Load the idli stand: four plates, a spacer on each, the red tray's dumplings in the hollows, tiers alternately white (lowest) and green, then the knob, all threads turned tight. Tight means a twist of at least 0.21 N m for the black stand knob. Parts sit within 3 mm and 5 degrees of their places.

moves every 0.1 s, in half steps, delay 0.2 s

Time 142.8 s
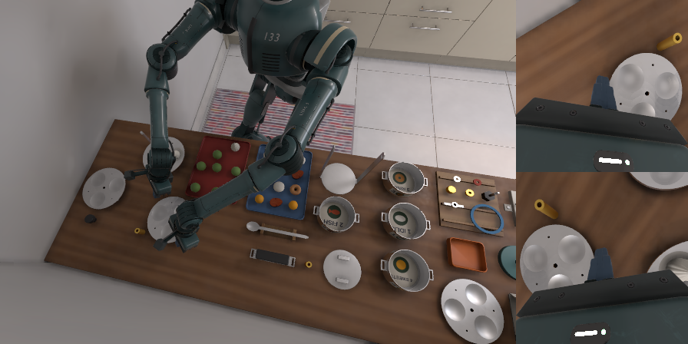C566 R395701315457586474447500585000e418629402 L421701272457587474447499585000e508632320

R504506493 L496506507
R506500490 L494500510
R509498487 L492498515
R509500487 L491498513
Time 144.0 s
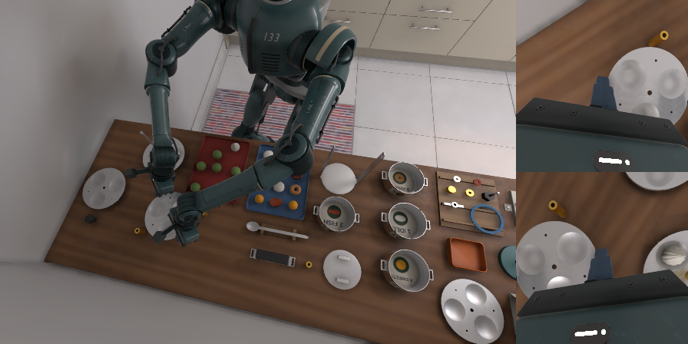C566 R401691316455586477451498587000e420625400 L424692275458586473448502586000e514626317

R590452549497514497500 L543454569503522503500
R577450557495514496500 L531454577506522502500
R568448562495516496500 L520452584506522502500
R558446567495516496500 L510448589506524502500
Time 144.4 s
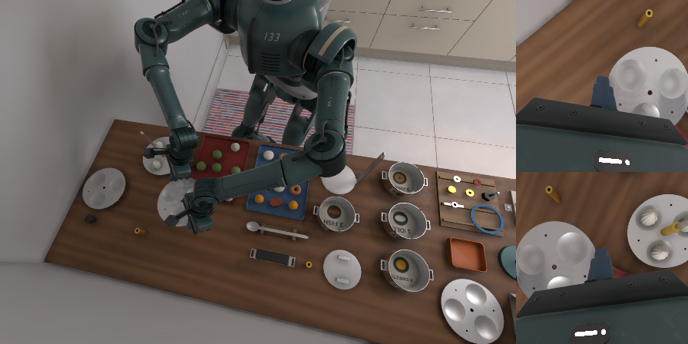C566 R417682327452586482461498592000e418611403 L436682285455587477459503591000e530616312

R551446569495516496500 L503448593504524501500
R541446571497516497500 L495448597506524502500
R533446572497516497500 L488450599506524502500
R523446571495516496500 L481450600506524502500e491470508
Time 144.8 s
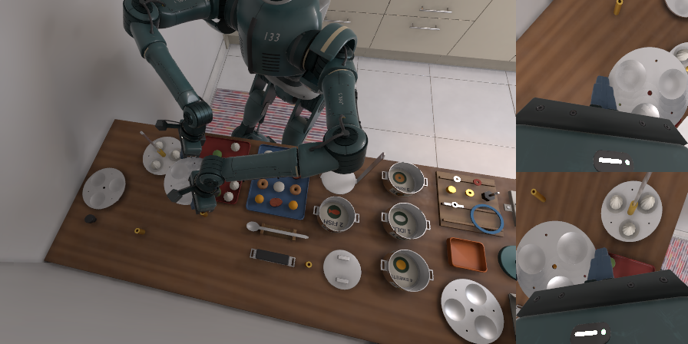C566 R427672344450586489474498597000e416600409 L440672299453587483471503596000e539610311

R513446570495516496500 L474450602506524502500
R500448569494516498500 L464452602506522500500
R490450569494516498500e477460560 L456456602507522501500
R480456562494514498500e476466564 L450460597507520501500
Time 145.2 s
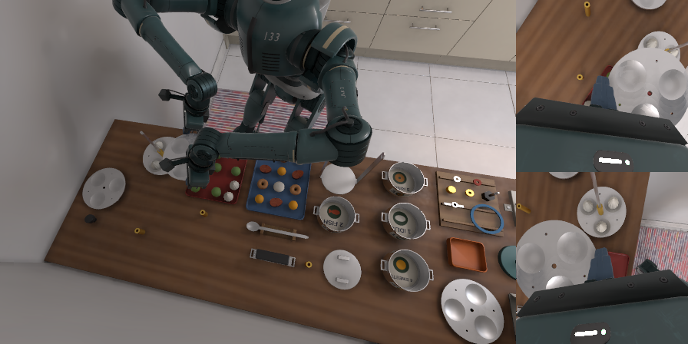C566 R430661361449586496487497599000e412591417 L436661315451587490485503599000e538604313

R475460555494510498500 L449464591507518501500
R480470538493508499500 L458472575506514502500
R486478519 L471482557506512502500
R493486502494502500500 L484490539
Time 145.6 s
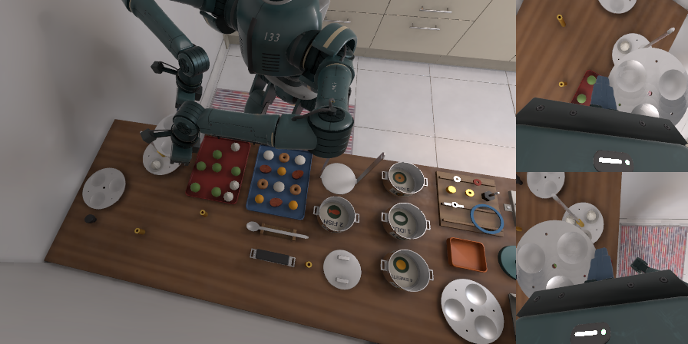C566 R425653377450586501498497600000e407584430 L427653330451587496495502600000e528600316

R498492493
hold
hold
R481496486 L477500523
R455496485 L452500522
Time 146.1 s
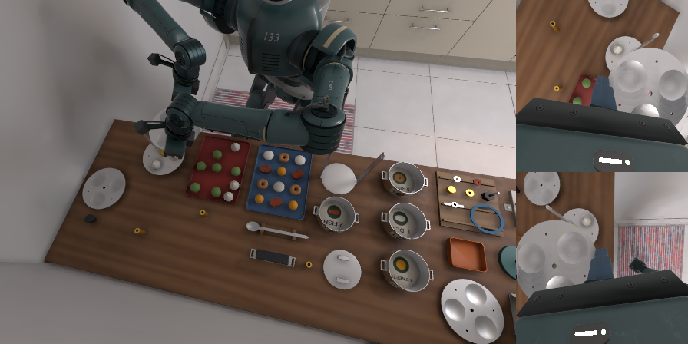C566 R424652380449586503500497600000e406583434 L424652333450587497497502600000e525599318

R423498485 L419500522
R401498485 L400500524
R394498484 L392498523
R404500485 L400500524
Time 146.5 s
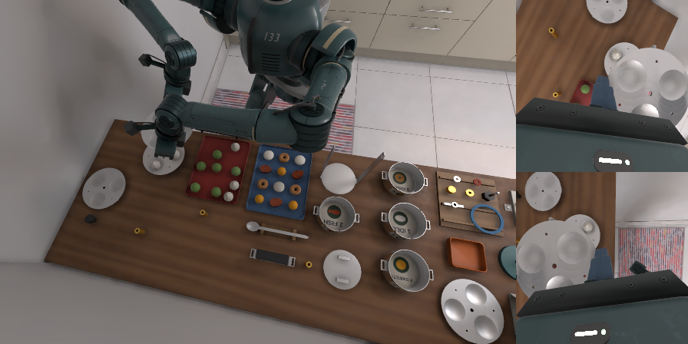C566 R416652380450586503501497600000e402585439 L416652333450587497497502600000e517600320

R431506485 L426508523
R458514487 L455518524
R483516485 L479522524
R496516486e498502499 L492522525
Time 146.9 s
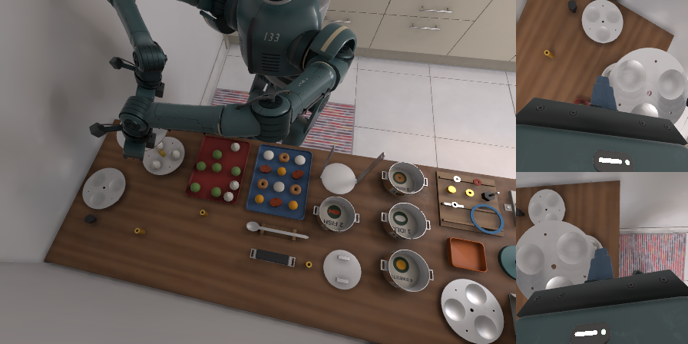C566 R396653379450587503501497600000e397589446 L397652332451587497497502600000e499605329

R503510487 L496514526
L496506526
hold
R502496486
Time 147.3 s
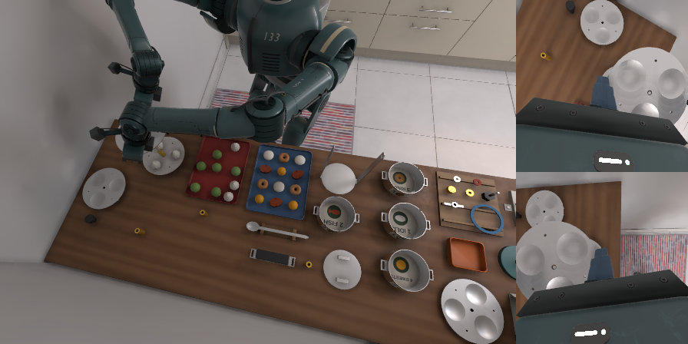C566 R394657379450586503501497600000e396591447 L395656332450587497497502600000e497607330

hold
R502500486 L497504524
R502502486 L497508524
R502506486 L497512524
R503506487 L496510526
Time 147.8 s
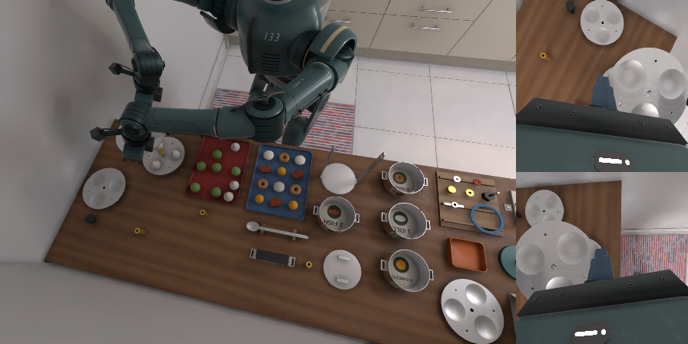C566 R394657379450586503501497600000e396591446 L395657332450587497497502600000e497607330

R503504487 L496508526
L496508526
hold
R502496486
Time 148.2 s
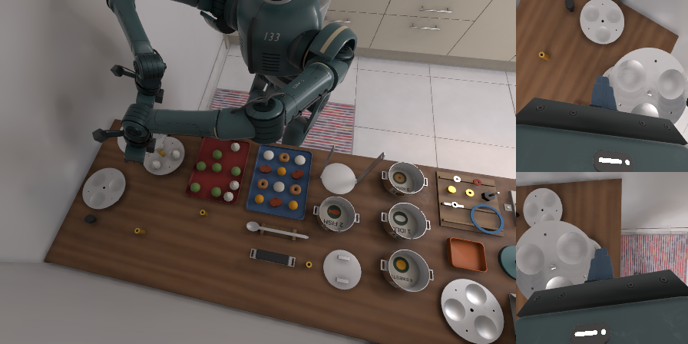C566 R394659380450586503501497600000e395592446 L395659333450587497497502600000e497608330

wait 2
R502510486 L497516524
R502526486 L497532524
R502546486 L497552524
R502560486 L496564523
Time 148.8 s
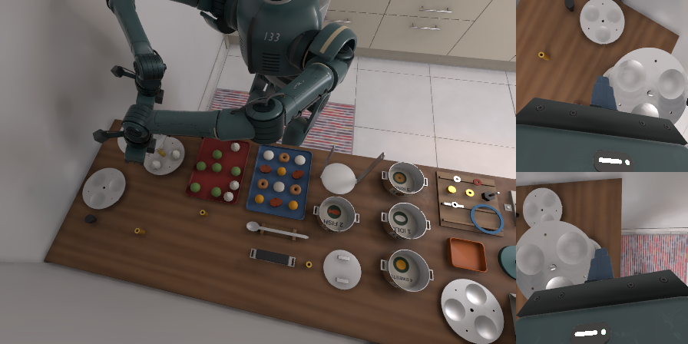C566 R394660379450586503501497600000e395592446 L395660333450586497497502600000e497608330

R503576487 L496580523e492534501
R502582486 L496588523
R502574486 L497582524
R502560486e499526480 L497566524
